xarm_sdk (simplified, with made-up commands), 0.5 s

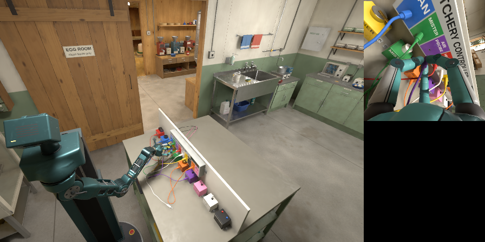R -153 627 1022, 0 95 -32, 87 16 47, 6, tips 0 -9 150, 11 7 150, -10 6 151. Base. Camera 718 201 1943, -71 43 -56, 50 87 3
arm.set_servo_cartesian([-152.7, 627.5, 1021.6, 123.7, -55.3, 151.1])
arm.set_gripper_position(36)
arm.move_thumb(0.0, -9.5, 150.3)
arm.move_index(11.3, 6.5, 150.3)
arm.move_middle(-10.2, 5.9, 150.8)
base.move(0.0, 0.0, 0.0)

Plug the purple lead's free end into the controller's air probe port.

arm.set_servo_cartesian([-153.1, 637.5, 1020.6, 121.8, -55.5, 152.1])
arm.set_gripper_position(183)
arm.move_thumb(-2.0, 17.5, 131.3)
arm.move_index(-21.7, -9.5, 122.3)
arm.move_middle(25.8, -18.1, 112.8)
base.move(0.1, 0.0, 0.0)
